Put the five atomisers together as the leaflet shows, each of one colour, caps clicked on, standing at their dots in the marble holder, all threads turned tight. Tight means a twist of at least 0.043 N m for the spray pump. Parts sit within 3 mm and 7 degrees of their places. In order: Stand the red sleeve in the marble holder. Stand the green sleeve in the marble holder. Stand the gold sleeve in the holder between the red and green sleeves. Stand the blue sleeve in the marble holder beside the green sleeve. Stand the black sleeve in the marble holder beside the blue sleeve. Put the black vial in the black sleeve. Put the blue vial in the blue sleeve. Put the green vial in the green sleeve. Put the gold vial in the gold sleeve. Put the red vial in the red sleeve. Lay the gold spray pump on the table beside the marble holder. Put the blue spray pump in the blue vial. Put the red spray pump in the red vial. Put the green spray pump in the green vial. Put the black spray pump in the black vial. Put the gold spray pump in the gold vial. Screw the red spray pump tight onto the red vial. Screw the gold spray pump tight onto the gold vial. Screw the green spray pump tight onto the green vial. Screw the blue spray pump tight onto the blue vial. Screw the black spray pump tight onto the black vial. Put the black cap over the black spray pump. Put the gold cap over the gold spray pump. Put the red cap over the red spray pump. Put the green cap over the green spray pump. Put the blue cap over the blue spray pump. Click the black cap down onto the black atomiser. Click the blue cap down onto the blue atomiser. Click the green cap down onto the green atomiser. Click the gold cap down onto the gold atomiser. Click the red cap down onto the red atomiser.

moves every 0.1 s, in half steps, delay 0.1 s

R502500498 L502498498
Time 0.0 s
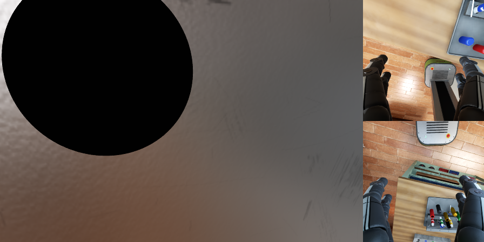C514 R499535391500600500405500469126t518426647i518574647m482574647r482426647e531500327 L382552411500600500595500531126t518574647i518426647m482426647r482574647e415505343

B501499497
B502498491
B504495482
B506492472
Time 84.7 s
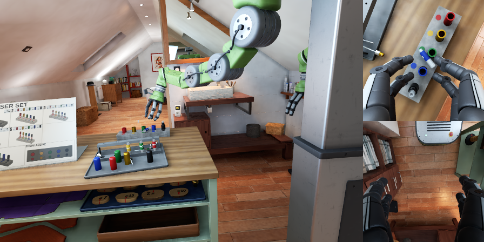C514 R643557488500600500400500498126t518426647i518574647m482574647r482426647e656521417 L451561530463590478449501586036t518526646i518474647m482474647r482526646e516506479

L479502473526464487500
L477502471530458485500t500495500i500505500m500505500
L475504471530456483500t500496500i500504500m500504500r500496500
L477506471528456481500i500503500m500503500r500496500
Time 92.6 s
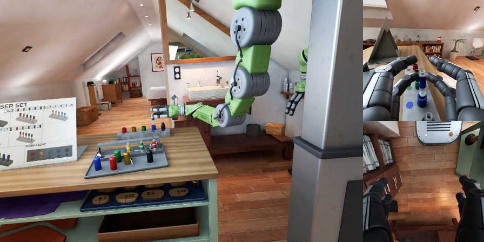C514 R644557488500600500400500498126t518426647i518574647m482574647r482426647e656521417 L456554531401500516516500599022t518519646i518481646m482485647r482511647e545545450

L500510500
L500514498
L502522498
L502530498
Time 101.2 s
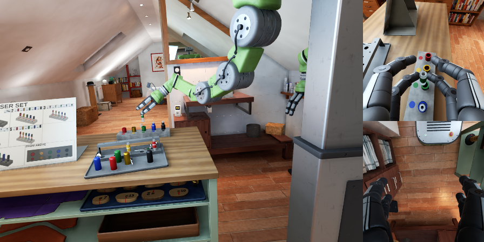C514 R643557488500600500400500498126t518426647i518574647m482574647r482426647e656521417 L439552530418556486484502599025t518521646i518479646m482487647r482513647e527524471

L502520498
Le500492498
L502498498
L502498498
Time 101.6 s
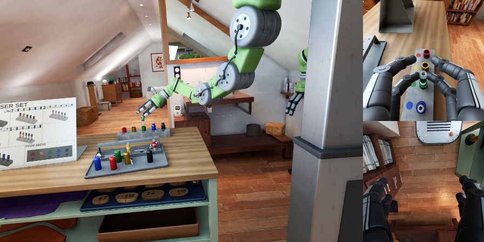C514 R643557488500600500400500498126t518426647i518574647m482574647r482426647e656521417 L439555530418556488486501599025t518521646i518479646m482487647r482513647e528525470

L502498498
L502502500
L502504500
L502508500
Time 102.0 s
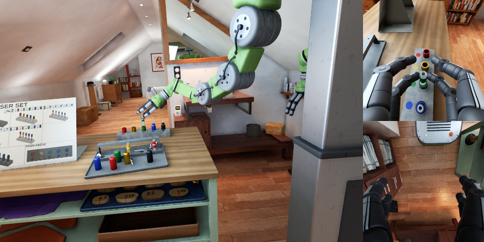C514 R643557488500600500400500498126t518426647i518574647m482574647r482426647e656521417 L439556531418556488486501599025t518521646i518479646m482487647r482513647e528525470

L502514498
L502522498
L502530498
L502534498
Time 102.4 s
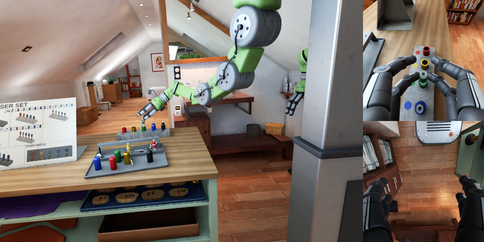C514 R643557488500600500400500498126t518426647i518574647m482574647r482426647e656521417 L439560531418556488486501599025t518521646i518479646m482487647r482513647e528525470

L502536498
L502522498
L502510498
L502502498
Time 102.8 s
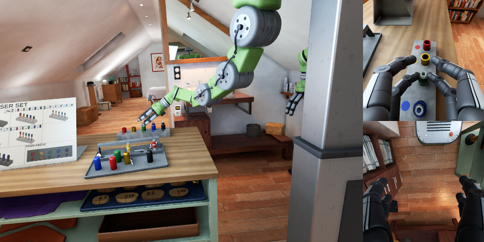C514 R643557488500600500400500498126t518426647i518574647m482574647r482426647e656521417 L439566531418556488486501599025t518521646i518479646m482487647r482513647e528526471

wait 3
Lm500504499r500496499
Lm500501500r500499500
Lt500501500i500499500m500499500r500501500
Lt500502500i500498500m500498500r500502500
Lt500503500i500497500m500498499r500502499
Lt500504500i500496500m500497500r500503500
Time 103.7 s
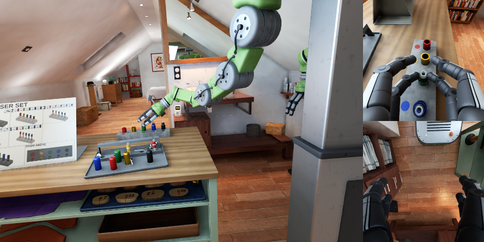C514 R643557488500600500400500498126t518426647i518574647m482574647r482426647e656521417 L439567531418556488486501599027t518522646i518479646m482485648r482515648e528526470

Lt500502500i500498500m500495500r500505500
Lt500499500i500501500m500493500r500507500
L510488498
L522470499
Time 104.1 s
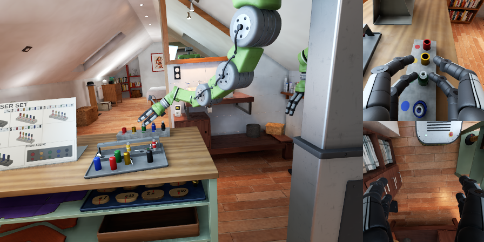C514 R643557488500600500400500498126t518426647i518574647m482574647r482426647e656521417 L439567530418556488486501599031t518524646i518476646m482480647r482521647e528526470

L524454491500494498500
L515446474504484494500
L503450444506474490500
L492464414508462488500
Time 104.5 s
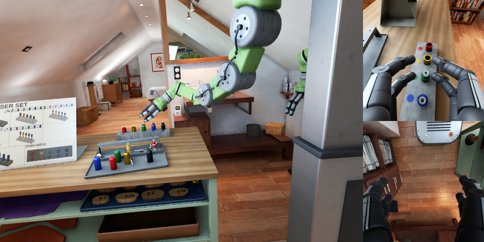C514 R644557488500600500400500498126t518426647i518574647m482574647r482426647e656521417 L442559528420557485481500598029t518523646i518478646m482477647r482523647e529526470

L487478392508452488500
L485490380508444488500
L485496374508440488500
L485496372506438490500
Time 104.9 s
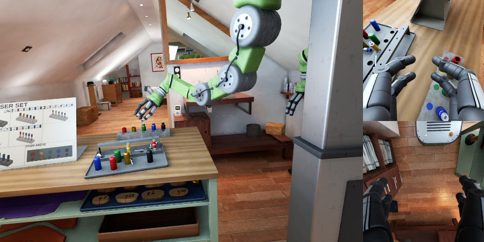C514 R643557488500600500400500498126t518426647i518574647m482574647r482426647e656521417 L440554503436567461446497584029t518523646i518478646m482477647r482523647e523524464

L485496374502436494500
L487498380498438496500
L487500388496446496500
L487506396496452498500
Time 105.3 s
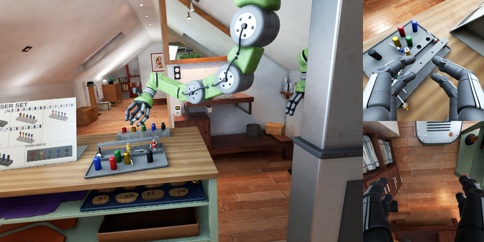C514 R643557488500600500400500498126t518426647i518574647m482574647r482426647e656521417 L437554477462570439415498552029t518523646i518478646m482477647r482523647e514520460

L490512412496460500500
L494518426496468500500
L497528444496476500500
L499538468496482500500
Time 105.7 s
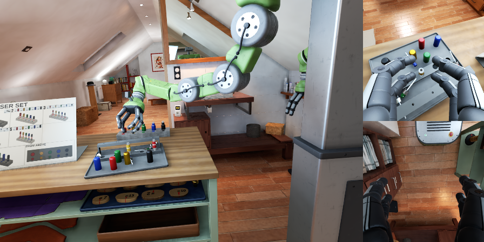C514 R643557488500600500400500498126t518426647i518574647m482574647r482426647e656521417 L435557460479568430404500529029t518523646i518478646m482477647r482523647e509518456

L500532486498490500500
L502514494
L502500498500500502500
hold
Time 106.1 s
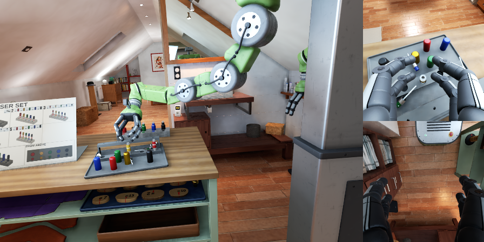C514 R643557488500600500400500498126t518426647i518574647m482574647r482426647e656521417 L435563456485567427402501520029t518523646i518478646m482477647r482523647e506518455

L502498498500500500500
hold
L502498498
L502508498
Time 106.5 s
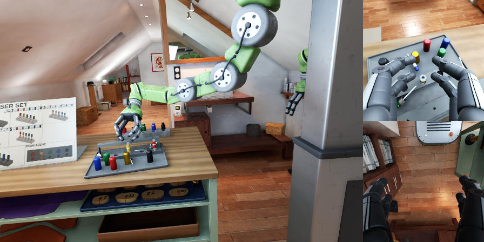C514 R643557488500600500400500498126t518426647i518574647m482574647r482426647e656521417 L435563456485567427402500520029t518523646i518478646m482477647r482523647e506518455

L504524498
L504532496
L502528498
L502518498
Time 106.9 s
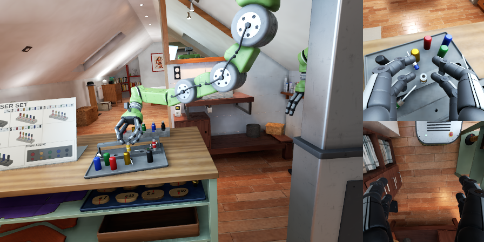C514 R643557488500600500400500498126t518426647i518574647m482574647r482426647e656521417 L435567456485567427402501520029t518523646i518478646m482477647r482523647e506519455

hold
hold
hold
Lm500507500r500493500
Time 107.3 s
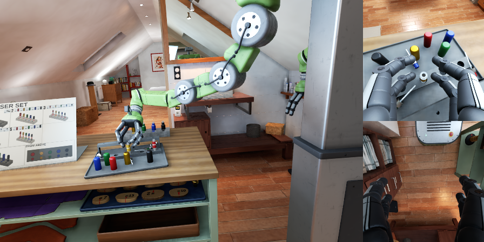C514 R643557488500600500400500498126t518426647i518574647m482574647r482426647e656521417 L435570456485567427402500520029t518523646i518478646m482477647r482523647e506519455

hold
Lr500493499
Lm500507499r500492499
Lm500508498r500492498
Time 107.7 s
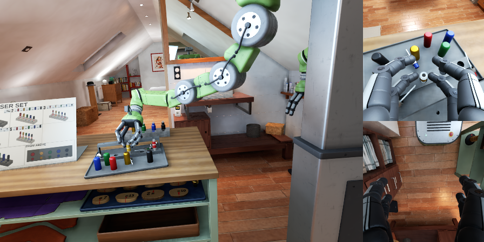C514 R643557488500600500400500498126t518426647i518574647m482574647r482426647e656521417 L435570456485567427402500520029t518523646i518478646m482483647r482516647e506519455

L502498498m500508498r500493498
Lm500508498r500492498
Lm500508498
hold
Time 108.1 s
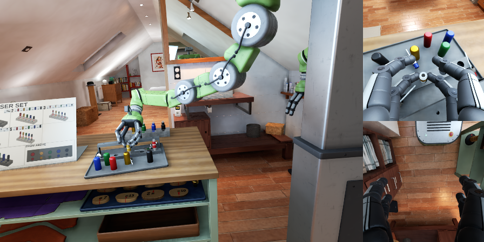C514 R643557488500600500400500498126t518426647i518574647m482574647r482426647e656521417 L435570456485567427402500520029t518523646i518478646m482487647r482513647e506519455

hold
L502478498
L502460498502498502500
L508452496508492510500
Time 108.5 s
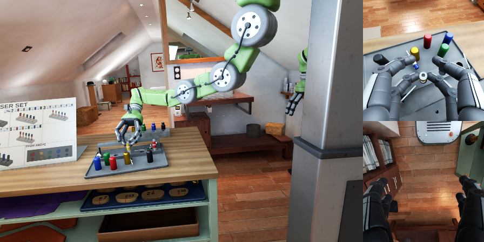C514 R643557488500600500400500498126t518426647i518574647m482574647r482426647e656521417 L435567456485567427402500520029t518523646i518478646m482487647r482513647e506519455

L516452494515484520500
L520454499525472527500
L522460507533464533500
L522472517535458535500
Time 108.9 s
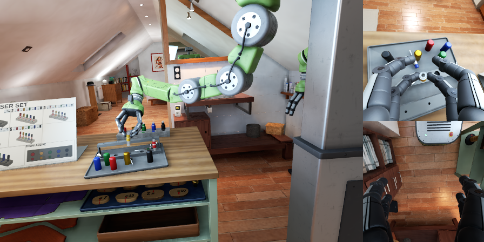C514 R644557488500600500400500498126t518426647i518574647m482574647r482426647e656521417 L438558456484575436402482504029t518523646i518478646m482487647r482513647e510519452

L523482527537456535500
L521490533537454531500
L519496538537452529500
L519502540537450525500
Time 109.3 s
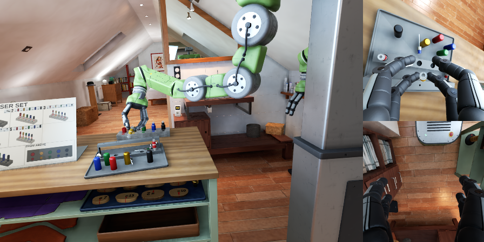C514 R643557488500600500400500498126t518426647i518574647m482574647r482426647e656521417 L443555463482586452414462464029t518523646i518478646m482487647r482513647e515516449

L517504544539450523500
L513504546539450521500
L511504550541448519500
L511506552540446515500
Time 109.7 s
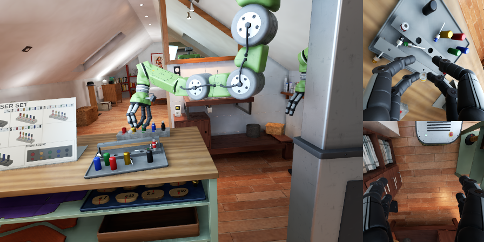C514 R643557488500600500400500498126t518426647i518574647m482574647r482426647e656521417 L446557476481595474447468422029t518523646i518478646m482487647r482513647e518515447

L507504552538446511500
L503500554538446507500
L501496556540446505500
L499494558540446503500
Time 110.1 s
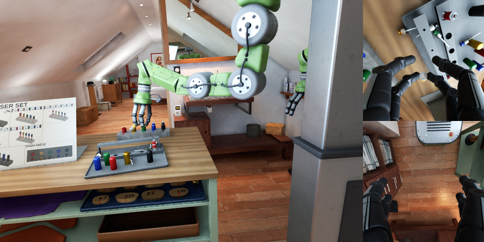C514 R643557488500600500400500498126t518426647i518574647m482574647r482426647e656521417 L447557487482598492481488403029t518523646i518478646m482487647r482513647e518514447

L497492556538446499500
L493488556540446495500
L489484556540446493500
L487482556538446491500
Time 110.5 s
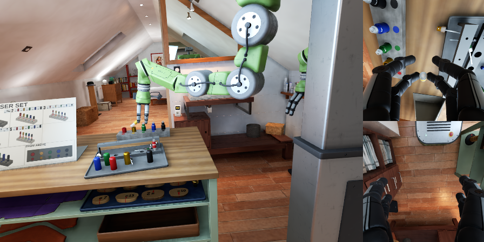C514 R643557488500600500400500498126t518426647i518574647m482574647r482426647e656521417 L445555502483597515527519406029t518523646i518478646m482487647r482513647e516511448

L485480554538446487500
L483480550540448483500
L479476549540448481500
L475476547537450479500
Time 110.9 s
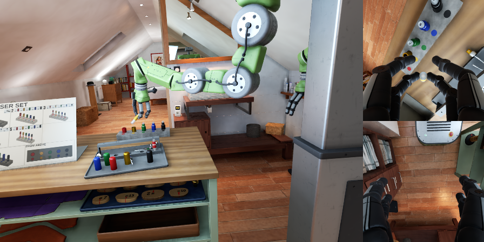C514 R643557488500600500400500498126t518426647i518574647m482574647r482426647e656521417 L442552513484593533560535428029t518523646i518478646m482487647r482513647e514509449

L473478545537450475500
L471480543537452471500
L471486541537454469500
L469492537537454467500
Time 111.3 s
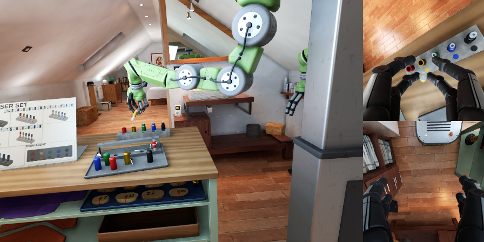C514 R643557488500600500400500498126t518426647i518574647m482574647r482426647e656521417 L435547524487585552588534467029t518523646i518478646m482487647r482513647e508505450

L467502531535456465500
L469516523533460463500
L470528513531464465500e476514495
L480536503523474473500e484522492
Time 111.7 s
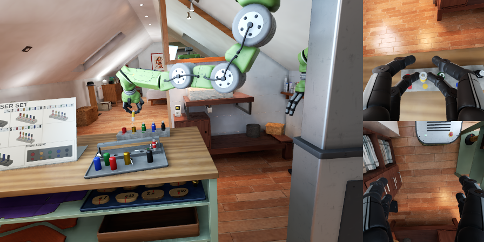C514 R643557488500600500400500498126t518426647i518574647m482574647r482426647e656521417 L427550532489571569599508507029t518523646i518478646m482487647r482513647e501505450

L490534496516484484500
L496520494508492494500
hold
hold
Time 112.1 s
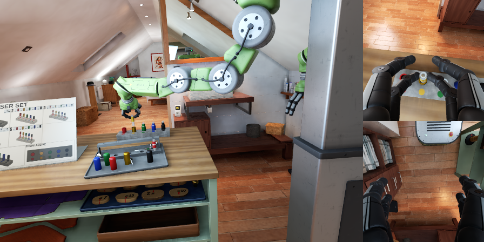C514 R643557488500600500400500498126t518426647i518574647m482574647r482426647e656521417 L425555532489567573599500515029t518523646i518478646m482487647r482513647e500507449

hold
hold
hold
L502502500
L504506500
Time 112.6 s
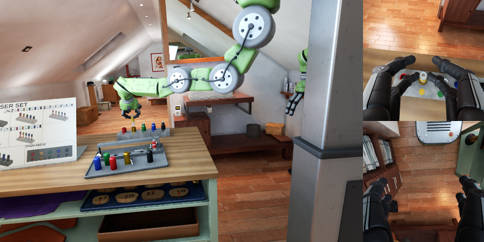C514 R643557488500600500400500498126t518426647i518574647m482574647r482426647e656521417 L425555532489567573599500515029t518523646i518478646m482487647r482513647e500507449

L504510498
L502512498
L502522498
L502530498
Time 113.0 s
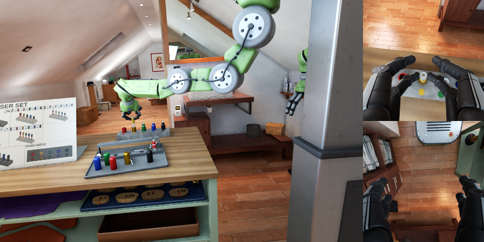C514 R643557488500600500400500498126t518426647i518574647m482574647r482426647e656521417 L425558532489567573599500515029t518523646i518478646m482487647r482513647e500509449

L502534498
L502534498
L504524498
L504510498
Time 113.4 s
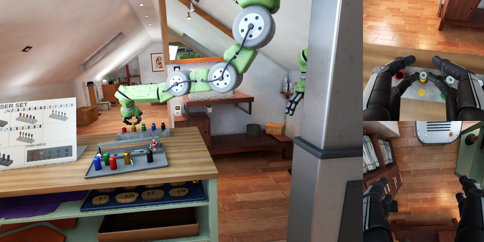C514 R643557488500600500400500498126t518426647i518574647m482574647r482426647e656521417 L425566532489567573599500515029t518523646i518478646m482487647r482513647e499511449

L502502498
hold
hold
Lm500506498r500494498
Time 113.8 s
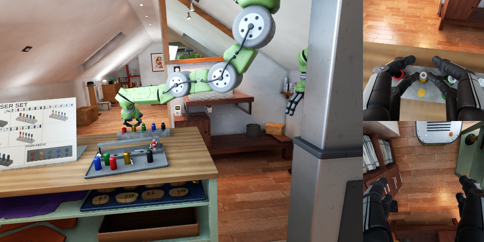C514 R643557488500600500400500498126t518426647i518574647m482574647r482426647e656521417 L425567532489567573599500515029t518523646i518478646m482487647r482513647e499511449

Lm500502499r500498499
Lt500501500i500499500m500499500r500501500
Lt500502500i500498500m500499500r500501500
Lt500503500i500497500m500498500r500502500
Lt500503500i500497500m500497500r500502500
Lt500503500i500497500m500497500r500503500
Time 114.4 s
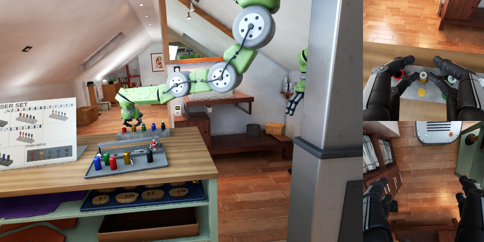C514 R643557488500600500400500498126t518426647i518574647m482574647r482426647e656521417 L425567532489567573599500515034t518525646i518475647m482484647r482516647e499511449

Lt500501500i500499500m500494500r500506500
Lt500498500i500501500m500492499r500509499
Lr500507499
L502492498
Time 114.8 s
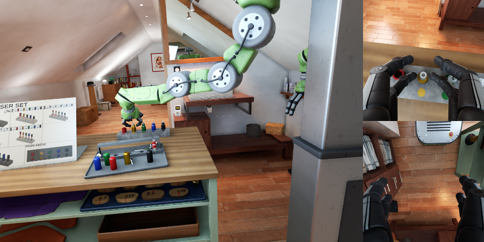C514 R643557488500600500400500498126t518426647i518574647m482574647r482426647e656521417 L425567532489567573599500515034t518525646i518475647m482477647r482523647e499511449

L502474498
L506454494
L515446476500502498500
L527450453500504498500
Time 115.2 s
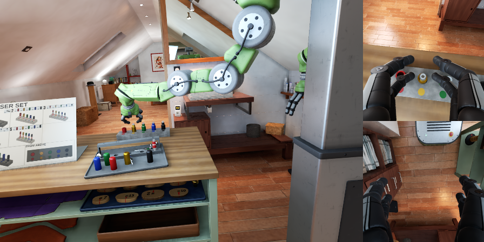C514 R643557488500600500400500498126t518426647i518574647m482574647r482426647e656521417 L427560530490567573599500514033t518524646i518475646m482475646r482525646e501510447

L540462429500506500500
L552476411502508500500
L559488396502508498500
L563496390500510498500
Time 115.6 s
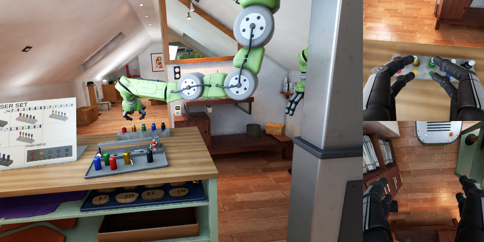C514 R643557488500600500400500498126t518426647i518574647m482574647r482426647e656521417 L435554515492567574599500511033t518524646i518475646m482475646r482525646e509513439

L563498388500510500500
L563500388500510500500
L561500392500512498500e555514455
L557500398500510498500e547520463
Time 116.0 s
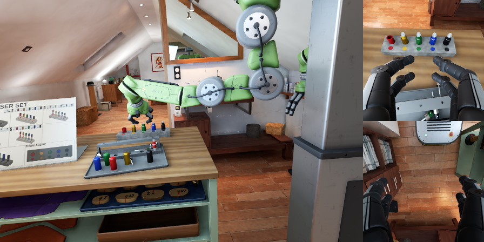C514 R643557488500600500400500498126t518426647i518574647m482574647r482426647e656521417 L448554491496567574600501505033t518524646i518475646m482475646r482525646e524517427

Re500500500 L554506407500508498500e543526469
L550510417500508498500e537524475
L540518431500508498500
L533528443500506498500
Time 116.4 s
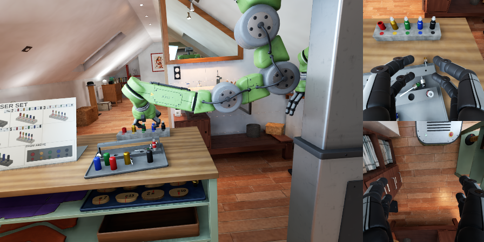C514 R644557488500600500400500498126t518426647i518574647m482574647r482426647e656521417 L459555472500567574600500499033t518524646i518475646m482475646r482525646e534522420

L523536461
L513538480
L506526492500502500500
L502510498500502500500
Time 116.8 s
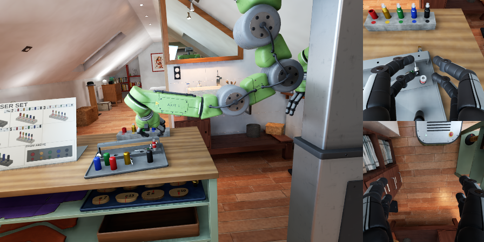C514 R644557488500600500400500498126t518426647i518574647m482574647r482426647e656521417 L463563465502567575600500497033t518524646i518475646m482475646r482525646e539525418

L502500500
hold
hold
hold
L502516500
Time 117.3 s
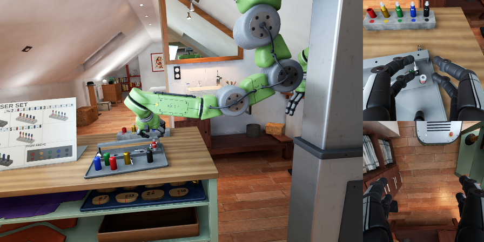C514 R644557488500600500400500498126t518426647i518574647m482574647r482426647e656521417 L463563465503567574600500497033t518524646i518475646m482475646r482525646e538525418

L502532500
L500532500
L500524498
L502512500
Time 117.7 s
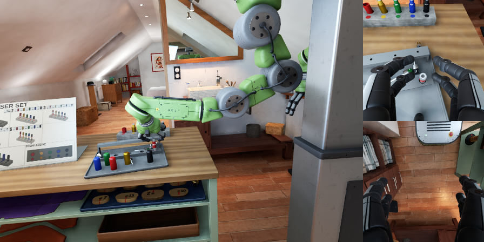C514 R644557488500600500400500498126t518426647i518574647m482574647r482426647e656521417 L463568465503567574600500496033t518524646i518475646m482475646r482525646e538527418

L502504500
hold
L502498498
Lm500505501r500495501
hold
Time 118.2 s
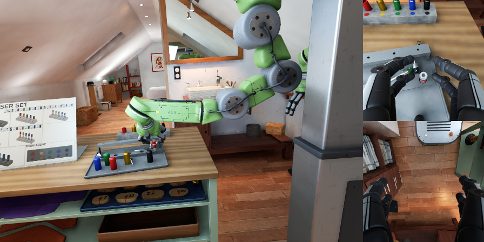C514 R644557488500600500400500498126t518426647i518574647m482574647r482426647e656521417 L463570465503567574600500497033t518524646i518475646m482475646r482525646e539528418

Lm500505500r500495500
Lm500507499r500493499
Lm500507499r500493499
Lm500507499r500493499
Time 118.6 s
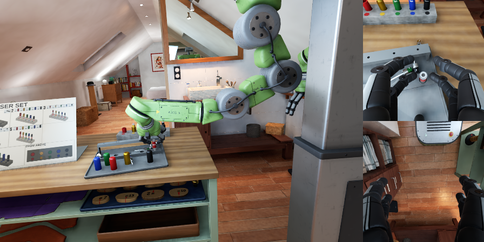C514 R643557488500600500400500498126t518426647i518574647m482574647r482426647e656521417 L463570465503567574600500497033t518524646i518475646m482481647r482519647e539528418

Lm500507499r500493499
Lm500507499r500493499
Lm500507499r500493499
Lm500507498r500492498
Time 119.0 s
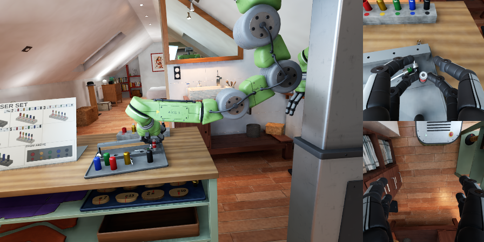C514 R644557488500600500400500498126t518426647i518574647m482574647r482426647e656521417 L463570465503567574600500497033t518524646i518475646m482486647r482514647e539528418

Lm500507498
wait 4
L502500500
hold
hold
L500482500
L500464500
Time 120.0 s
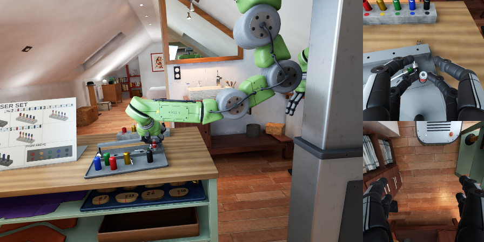C514 R644557488500600500400500498126t518426647i518574647m482574647r482426647e656521417 L463570465503567574600500497033t518524646i518475646m482486647r482513647e539527418

L498448504498496500500
L492438512498490500500
L479438531498486500500
Re500498500 L463444551496480500500e478502513
